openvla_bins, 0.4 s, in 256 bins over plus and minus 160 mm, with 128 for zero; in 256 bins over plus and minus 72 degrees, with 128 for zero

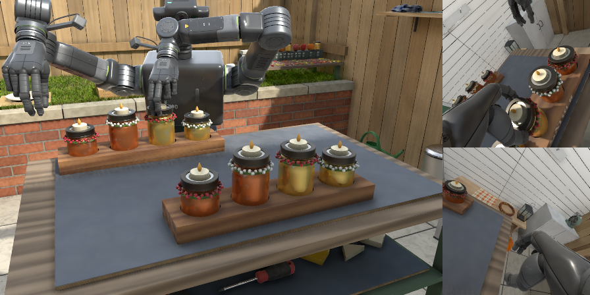R -394 -91 825, 0 94 34, 14 34 -93, 48, tips 15 15 124, 24 79 126, 7 78 125, -10 40 66, -21 39 59. L -174 -114 1078, 0 94 35, 8 -34 93, 67, tips 14 -6 124, 24 -88 125, 6 -88 125, -10 -41 57, -22 -41 52. Base. Camera 1290, 0 -93 -36

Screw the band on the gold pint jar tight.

129 128 128 128 128 128 129 128 128 128 128 128 128 128 128 128 128 128 128 128 128 128 128 129 128 128 198 155 139 129 128 128 128 128 128 128 128 128 127 127 127 128 128 128 128 128 128
